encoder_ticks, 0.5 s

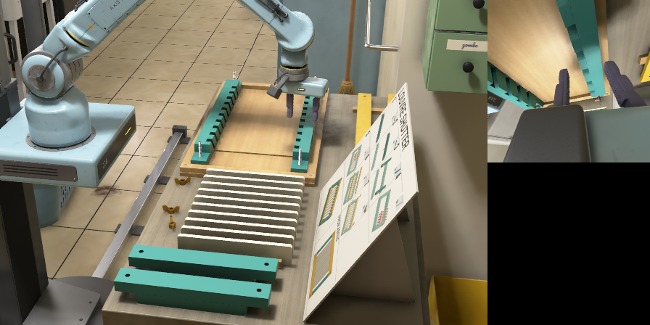R joints 2 41 12 91 -25 57 -82, 619 59 90, 0 0 -100, 99 -16 0, 49. Torso joints 511. Base. Camera 752 -1459 773, -14 87 -47, 99 16 0
2067,2515,2183,3079,1761,2701,1115,49,511,0,0,2048

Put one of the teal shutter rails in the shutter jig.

2202,2482,2132,3133,1812,2669,1150,49,511,0,0,2048
